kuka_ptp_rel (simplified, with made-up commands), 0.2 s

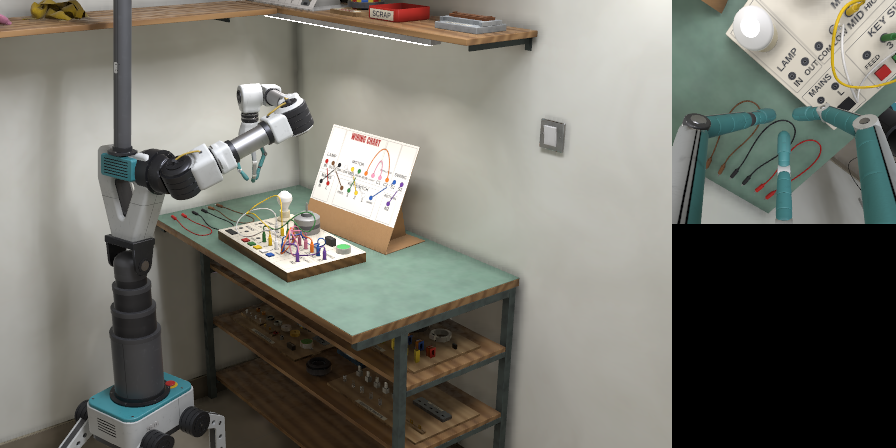R joints 123 32 -106 93 -68 87 66, 531 -62 1017, 2 1 -100, -99 15 -1, 22, tips 0 -17 199, 16 8 199, -15 9 199. Torso joints 276. Base. Camera -1763 -2046 1935, 77 54 -34, 58 -82 0

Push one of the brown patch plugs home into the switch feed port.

PTP_REL {A1 -1.48, A2 -3.73, A3 1.47, A4 -3.67, A5 -0.68, A6 0.04, A7 -16.00}
GRIP(21.8)
